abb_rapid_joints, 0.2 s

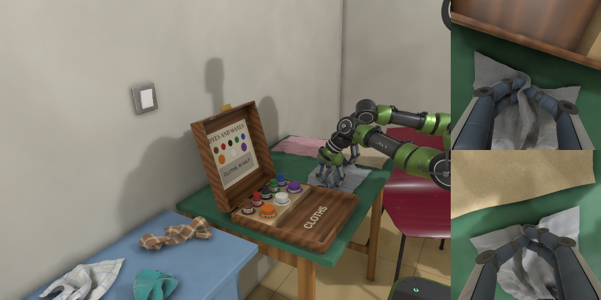R joints -24 -7 111 -24 -72 -143, 454 -103 813, 0 0 -100, -98 22 0, 0, tips 0 -4 142, 12 8 145, -12 6 145. L joints -25 -7 108 -24 -70 -141, 449 90 794, -2 0 -100, 98 20 -2, 0, tips 0 5 141, 12 -9 144, -12 -11 144. Torso joints 625. Base. Camera 68 1128 1357, 61 -72 -34, -78 -62 -10
T_ROB_R: MoveAbsJ [-23.7,-7.0,111.0,-23.6,-71.6,-142.9], vmax, fine, tool0;
T_ROB_R: g_MoveTo 0.0;
T_ROB_R: Set_thumb [0.0,-3.5,141.6];
T_ROB_R: Set_index [11.5,7.7,145.0];
T_ROB_R: Set_middle [-11.5,5.9,144.7];
T_ROB_L: MoveAbsJ [-25.3,-6.8,107.9,-23.6,-70.0,-141.3], vmax, fine, tool0;
T_ROB_L: g_MoveTo 0.0;
T_ROB_L: Set_thumb [0.0,5.1,140.6];
T_ROB_L: Set_index [11.5,-8.9,143.7];
T_ROB_L: Set_middle [-11.5,-11.0,144.2];
Set_torso [625.0];
Set_base [0.0,0.0,0.0];

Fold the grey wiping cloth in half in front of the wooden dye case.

T_ROB_R: MoveAbsJ [-23.7,-6.9,111.0,-23.6,-71.7,-143.0], vmax, fine, tool0;
T_ROB_R: Set_thumb [0.0,8.5,135.3];
T_ROB_R: Set_index [11.5,-5.2,139.0];
T_ROB_R: Set_middle [-11.5,-5.4,139.6];
T_ROB_L: MoveAbsJ [-25.1,-6.8,107.9,-23.6,-69.9,-141.4], vmax, fine, tool0;
T_ROB_L: Set_thumb [0.0,-5.0,136.2];
T_ROB_L: Set_index [11.5,2.4,139.9];
T_ROB_L: Set_middle [-11.5,1.0,140.2];
Set_base [-0.1,0.0,0.0];
